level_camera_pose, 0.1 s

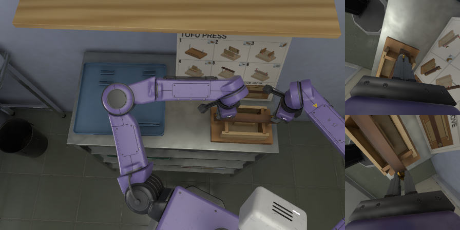R 385 917 329, 0 100 0, 43 0 90, 15. L 175 908 339, 0 100 0, -17 0 99, 3. Base. Camera 1048, -1 94 35, 100 1 0
R596729332500600500543500590015 L544727335500600500483500599003 B500500500

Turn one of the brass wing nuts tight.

R596729332500600500574500567000 L544728335500600500537500593000
